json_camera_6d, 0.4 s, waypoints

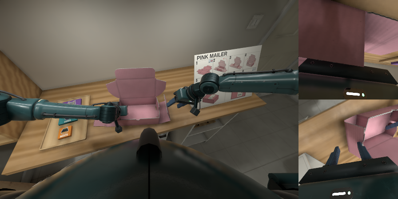R 128 29 560, -42 41 81, -90 -12 -41, 55. L -165 57 625, -4 2 100, -100 5 -4, 2. Base. Head 0 50. Camera 532, 0 -65 -76
{"right": {"position": [0.128, 0.029, 0.560], "rotation": [0.069, 0.905, -0.421, -0.904, -0.122, -0.410], "gripper": 0.055}, "left": {"position": [-0.165, 0.057, 0.625], "rotation": [0.048, 0.999, -0.017, -0.998, 0.047, -0.039], "gripper": 0.002}, "base": [0.000, 0.000, 0.000], "head": [-0.001, 0.872]}

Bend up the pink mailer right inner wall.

{"right": {"position": [0.093, 0.022, 0.577], "rotation": [0.062, 0.902, -0.427, -0.837, -0.186, -0.515], "gripper": 0.072}, "left": {"position": [-0.165, 0.067, 0.635], "rotation": [0.040, 0.999, -0.024, -0.999, 0.039, -0.038], "gripper": 0.000}, "base": [0.000, 0.000, 0.000], "head": [0.002, 0.869]}
